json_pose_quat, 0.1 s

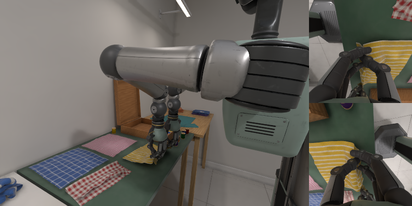R 398 -226 66, 0 1 -100, -100 7 0, 0, tips 0 -9 145, 23 -14 138, 0 7 148, -23 -5 144. L 405 -59 67, -1 -1 -100, 100 -7 -1, 0, tips 0 6 142, 23 16 138, 0 -9 149, -23 8 143. Base. Camera 114 557 437, 45 -88 -16, -88 -47 5
{"right": {"position": [0.398, -0.226, 0.066], "rotation": [0.001, -0.683, 0.730, 0.003], "gripper": 0.000, "thumb": [0.000, -0.009, 0.145], "index": [0.023, -0.014, 0.138], "middle": [0.000, 0.007, 0.148], "ring": [-0.023, -0.005, 0.144]}, "left": {"position": [0.405, -0.059, 0.067], "rotation": [0.000, 0.733, 0.681, -0.009], "gripper": 0.000, "thumb": [0.000, 0.006, 0.142], "index": [0.023, 0.016, 0.138], "middle": [0.000, -0.009, 0.149], "ring": [-0.023, 0.008, 0.143]}, "base": [0.000, 0.000, 0.000]}

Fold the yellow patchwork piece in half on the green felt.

{"right": {"position": [0.406, -0.228, 0.090], "rotation": [0.001, -0.686, 0.727, 0.003], "thumb": [0.000, 0.023, 0.123], "index": [0.023, -0.015, 0.138], "middle": [0.000, -0.018, 0.136], "ring": [-0.023, -0.017, 0.137]}, "left": {"position": [0.412, -0.055, 0.091], "rotation": [-0.004, 0.727, 0.687, -0.006], "thumb": [0.000, -0.019, 0.125], "middle": [0.000, 0.016, 0.136], "ring": [-0.023, 0.017, 0.137]}}
